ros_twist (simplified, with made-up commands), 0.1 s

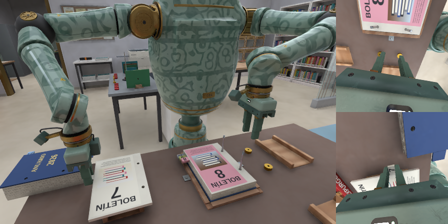R 296 -483 55, -1 -1 -100, -100 8 1, 17. L 370 12 123, 1 0 -100, -97 23 -1, 38. Base. Camera 713 -401 403, -86 33 -40, 37 93 -3

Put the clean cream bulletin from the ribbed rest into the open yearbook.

right_twist: {linear: {x: 0.010, y: 0.064, z: 0.213}, angular: {x: 0.00, y: 0.00, z: 0.00}}
right_gripper: {position: 0.007}
left_twist: {linear: {x: 0.000, y: 0.000, z: 0.000}, angular: {x: 0.00, y: 0.00, z: 0.00}}
left_gripper: {position: 0.038}
cmd_vel: {linear: {x: 0.000, y: 0.000}, angular: {z: 0.00}}
